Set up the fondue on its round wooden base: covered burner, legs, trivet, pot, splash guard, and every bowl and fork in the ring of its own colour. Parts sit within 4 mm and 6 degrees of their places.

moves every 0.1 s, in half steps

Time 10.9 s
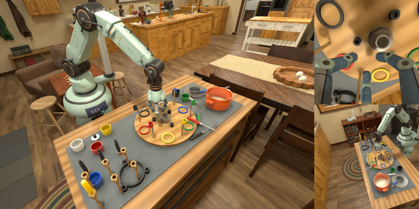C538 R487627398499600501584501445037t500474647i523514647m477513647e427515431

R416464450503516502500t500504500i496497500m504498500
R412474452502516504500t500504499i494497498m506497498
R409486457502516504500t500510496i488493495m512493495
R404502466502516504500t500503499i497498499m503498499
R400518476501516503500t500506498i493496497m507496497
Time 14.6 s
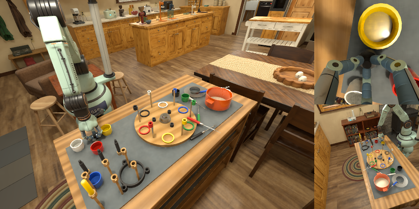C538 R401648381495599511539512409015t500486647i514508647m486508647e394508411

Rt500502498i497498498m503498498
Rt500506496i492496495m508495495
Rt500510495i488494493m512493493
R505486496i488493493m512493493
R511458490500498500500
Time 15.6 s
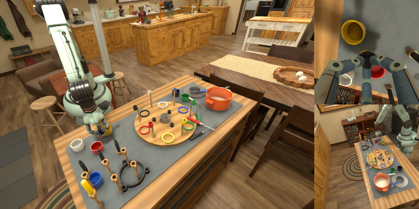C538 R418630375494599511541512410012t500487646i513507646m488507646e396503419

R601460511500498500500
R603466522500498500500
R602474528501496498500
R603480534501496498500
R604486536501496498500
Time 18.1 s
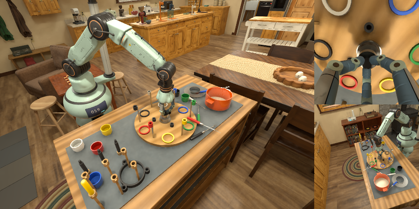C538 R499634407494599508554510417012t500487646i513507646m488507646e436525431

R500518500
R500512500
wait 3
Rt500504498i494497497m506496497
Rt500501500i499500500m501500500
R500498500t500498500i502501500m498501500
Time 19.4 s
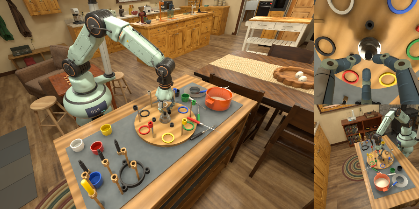C538 R497627405494600508554509416027t500478646i519511646m481511646e433521431

R435470445498506499500
R421482434498506499500
R413490434497506498500
R412496436496506500500
R411500438496506500500
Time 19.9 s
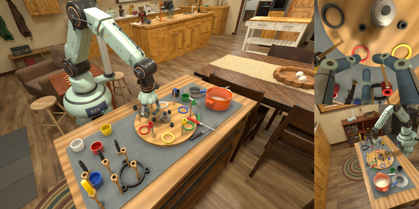C538 R476622389497600506549506413028t500478646i519511646m481511646e419511426

R411502438496508500500
R413498434496508500500
R417492432496506500500
R422488428497506498500
R426486425496506500500
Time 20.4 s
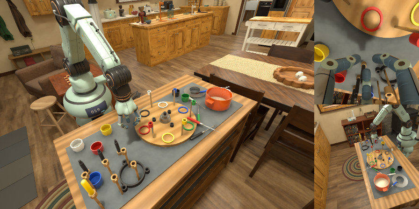C538 R453621371499600502544503410028t500478646i519511646m481511646e408507421

R432488427496506500500
R442492433496506500500
R460510453
R477522472
R491518488500502500500
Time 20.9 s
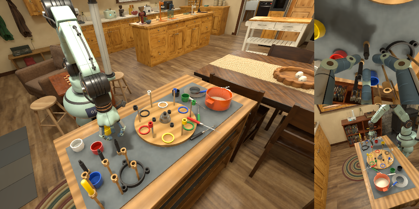C538 R440621356500600500540500408028t500478646i519511646m481511646e403508415

hold
hold
hold
hold
R500516500
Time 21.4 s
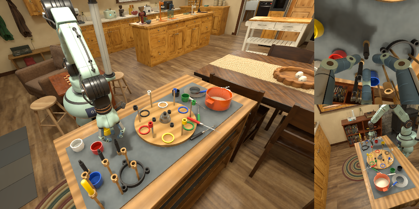C538 R440622355500600500539500408028t500478646i519511646m481511646e403508415

R500534500
R500540500
R500540500
R499536502497500501500
R499534502
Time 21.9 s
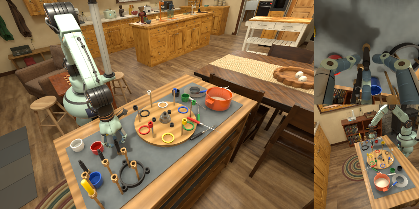C538 R440633356499600499539500408028t500478646i519511646m481511646e405512411

R500520500
hold
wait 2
Rt500504500i496498500m504498500
hold
Rt500504500m504498500
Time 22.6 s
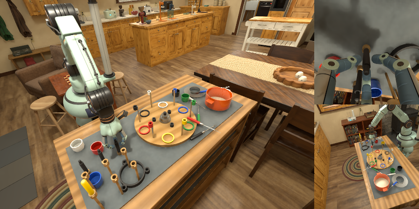C538 R440634355499600499539499408022t500481646i517509646m483510646e406513410

Rt500504500i496498500m504498500
Rt500504500i496498500m504498500
Rt500504500m504498500
Rt500504500i496498500m504497500
Rt500501500i499500500m501499500
Rt500505497i493496496m507496496
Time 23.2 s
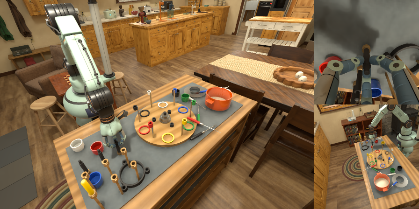C538 R440634355499600499539499408013t500486647i513507647m487507647e406513410

Rt500510495i487493492m513493492
Rt500513493i484491490m516490489
Rt500512494m515491490
R500486500
R500460500
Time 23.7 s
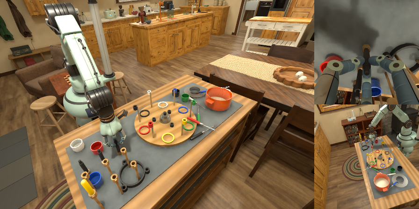C538 R440632355499600499539499408010t500487646i511507646m489507646e406513411

R511448509500498500500
R531454526500496500500
R553468548502494501500
R569478564502492501500
R574482575500492500500
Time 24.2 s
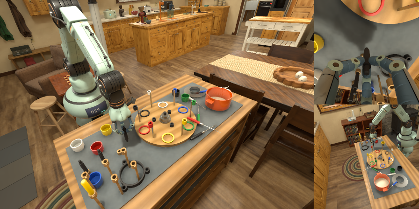C538 R452623367499600499544500410010t500487646i511507646m489507646e407508419

R570482581501494498500
R572484582501494498500
R577486578501494498500
R585486565500494500500
R596488546500494500500
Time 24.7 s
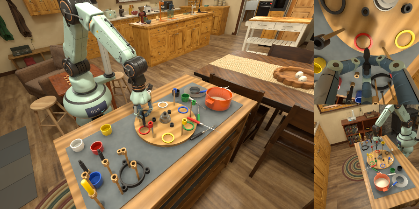C538 R473618386499600499549499413010t500487646i511507646m489507646e414507428

R603492531503494499500
R606494521503494499500
R606500517501494498500
R603506515499494497500
R586516512
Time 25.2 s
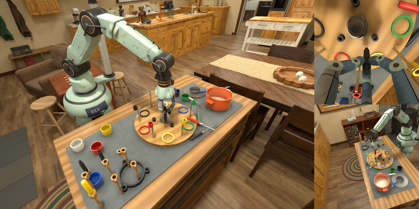C538 R502619391499600499554500416010t500487646i511507646m489507646e430520428

R561526511500496500500
R534526509
R513512505
hold
hold
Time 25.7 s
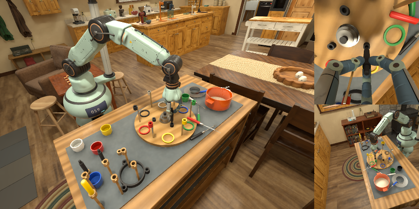C538 R508623393499600500555500416010t500487646i511507646m489507646e437527428

hold
R500506500501500498500
R500510500502500497500
R498514499
R500514500
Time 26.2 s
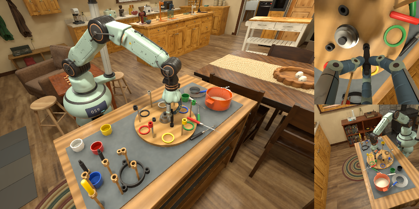C538 R508625393500600500555500416010t500487646i511507646m489507646e437527428

R500516500
R500516500
R500516500
R500514500
R500508500
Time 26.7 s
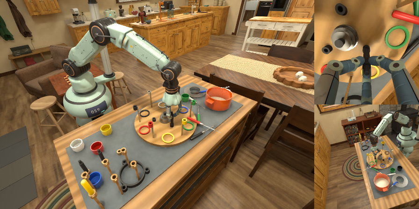C538 R508629393500600500555500416010t500487646i511507646m489507646e438529427

hold
hold
Rt500509496i489493494m511494494
Rt500503498i496498498m504498498
R500496500t500499500i501501500m499500500
R500490500t500497500i503502500m497501500
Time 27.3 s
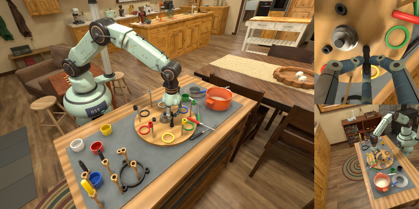C538 R508629393500600500555500416013t500486646i513507646m487508646e438529427

R500466500t500495500i504502500m496502500
R497440501t500493500i506503500m494504500
R490432497m495503500
R480434490
R454444475502498501500
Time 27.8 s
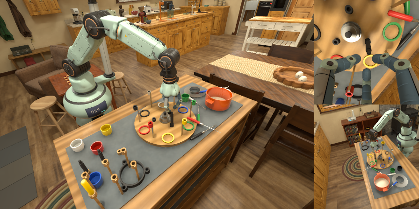C538 R505613391501600500555500417027t500478646i519511646m482511646e433523428

R426458460501496503500
R412472448499496502500
R408482443
R410492440500498500500
R411500438
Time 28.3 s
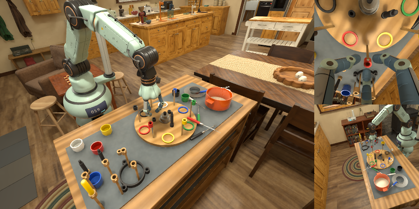C538 R481608377501600501557500418028t500478646i519511646m481511646e419511425

R412506433499498502500
R413510432
R416514434499498502500
R415518435499498502500
R411518438499498502500
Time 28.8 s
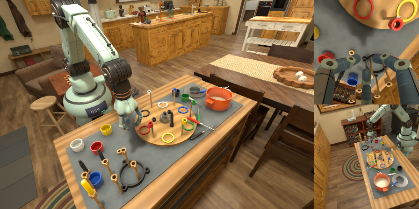C538 R457611359500600500559500419028t500478646i519511646m481511646e409509419

R409516439499498502500
R407516442
R405518448499496502500
R407520456
R412526464500498500500
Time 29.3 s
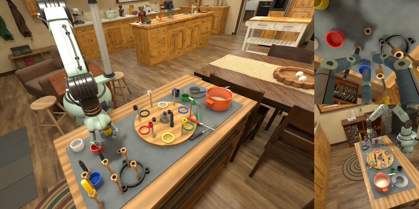C538 R432616345500600500561500421028t500478646i519511646m481511646e400509412

R433532476500498500500
R456536488499498502500
R480524498
hold
hold
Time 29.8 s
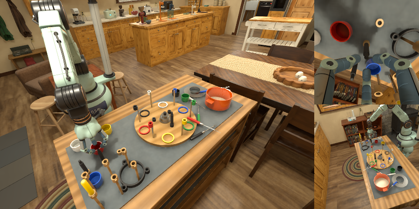C538 R424622343500600500562500421028t500478646i519511646m481511646e397510409

hold
R500516500
R500532500
R500540500
R500540500
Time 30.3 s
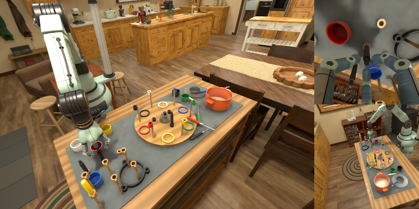C538 R424629343500600500562500421028t500478646i519511646m481511646e398512407

R500536500
R499532502
R500518500
R500506500
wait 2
Rt500504500i496498500m503498500
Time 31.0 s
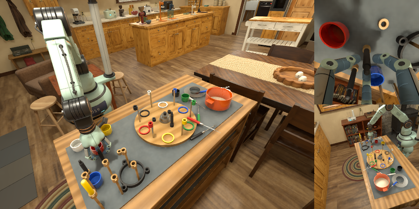C538 R424634343500600500562500421028t500478646i519511646m481511646e399515404

hold
Rt500504500m503498500
Rt500504500i496498500m504498500
Rt500504500i496498500m504498500
Rt500504500i496498500m504498500
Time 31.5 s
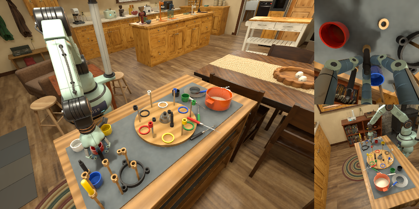C538 R424634343500600500562500421016t500484646i514508647m486508646e399515404

Rt500504500i496498500m504498500
Rt500501500i499499500m501500500
Rt500505497i493496496m506496496
Rt500509495i487492492m512492492
R500496500t500512493i484491489m516490490
R500470500i485491490m515492491
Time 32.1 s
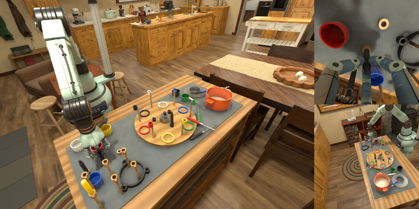C538 R424634343500600500562500421011t500487646i511506646m488507646e399515404

R503446502i485492491
R520442517500498500500
R541452534500496500500
R561470555500494500500
R572484571500494500500
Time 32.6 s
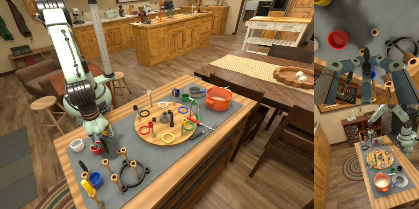C538 R432622350500600499564500423011t500487646i511507646m488507646e400508413

R574492579500496500500
R573494581500496500500
R572494582501496498500
R570494581501496498500
R569494583503496499500
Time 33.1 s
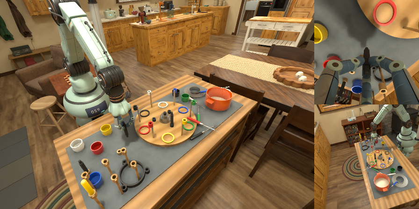C538 R452620372500600499567499426011t500487646i511507646m488507646e406505423

R569492583503496499500
R570490581501496498500
R573490581500496500500
R575488577500496500500
R574486575501496498500
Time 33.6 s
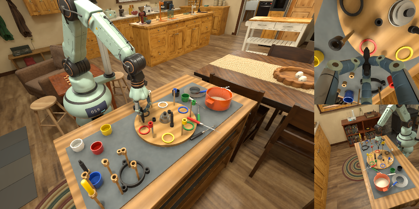C538 R471618394499600499569500428011t500487646i511507646m488507646e413504432

R577486574501494498500
R579486570503494499500
R585490569503494499500
R585498565501494498500
R582514558
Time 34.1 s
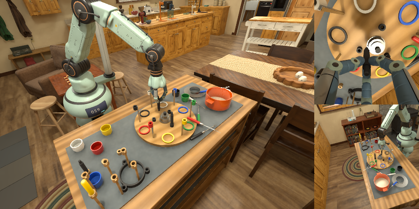C538 R493615412499600499573500432011t500487646i511507646m488507646e423509438

R573526550500496500500
R556534538
R537534524
R517520510
R505506503
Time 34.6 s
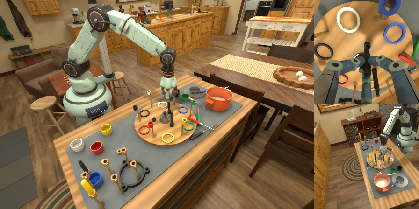C538 R507623421499600499574501433011t500487646i511507646m488507646e434518441

hold
R500498500501500498500
hold
hold
R498506499499500502500t500511495i486491492m516492491
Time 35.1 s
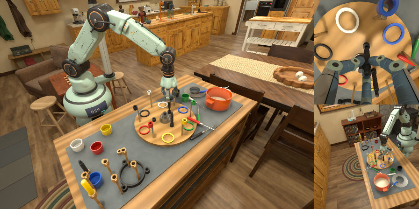C538 R507622421500600500574500433011t500487646i511507646m488507646e434517441

R500512500
R500514500497500501500
R500516500
R500516500
R500516500
